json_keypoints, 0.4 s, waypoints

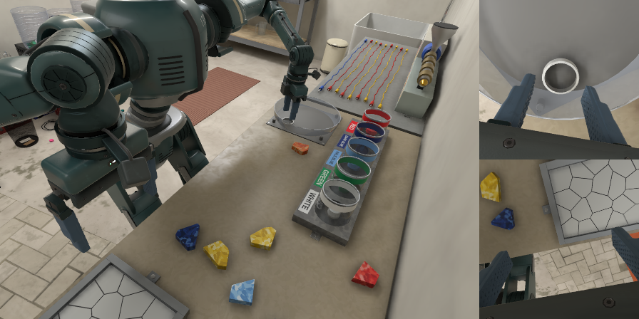R 305 -373 256, 0 0 -100, 1 -100 0, 110. L 269 381 55, 0 0 -100, 72 -69 0, 52. Base. Camera 571 -520 585, -37 68 -64, 85 53 7
{"right": {"points": [305.1, -373.2, 376.4, 304.5, -308.3, 256.4, 305.6, -438.3, 256.4]}, "left": {"points": [269.7, 380.6, 175.1, 295.3, 356.0, 55.0, 243.1, 405.7, 55.3]}, "base": [0.0, 0.0, 0.000]}

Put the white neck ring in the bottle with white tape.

{"right": {"points": [305.0, -373.2, 376.5, 304.4, -308.2, 256.5, 305.6, -438.2, 256.5]}, "left": {"points": [271.1, 381.1, 140.2, 296.3, 356.0, 20.1, 245.0, 406.7, 20.4]}, "base": [0.1, -0.2, 0.000]}
